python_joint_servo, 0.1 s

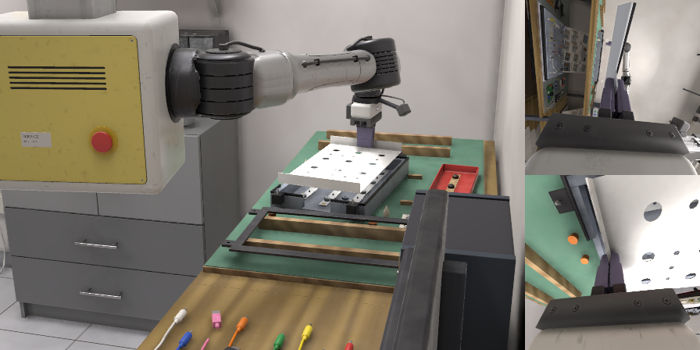R joints 88 45 -105 53 99 -76 114, 643 -469 94, 0 1 -100, -96 29 0, 1. L joints 30 45 -30 75 143 -65 -3, 573 290 98, 27 -96 2, 0 2 100, 2. Torso joints 338. Base. Camera -1137 -469 586, 94 14 -31, 14 -99 -2
right.servo_j([1.542, 0.792, -1.833, 0.932, 1.735, -1.334, 1.989])
right.gripper.move(0.001)
left.servo_j([0.522, 0.777, -0.528, 1.307, 2.502, -1.130, -0.052])
left.gripper.move(0.002)
torso.move(0.338)
base.move(0.000, 0.000, 0.000)

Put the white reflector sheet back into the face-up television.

right.servo_j([1.503, 0.723, -1.816, 0.792, 1.745, -1.329, 1.920])
right.gripper.move(0.000)
left.servo_j([0.516, 0.770, -0.523, 1.302, 2.516, -1.134, -0.053])
left.gripper.move(0.000)
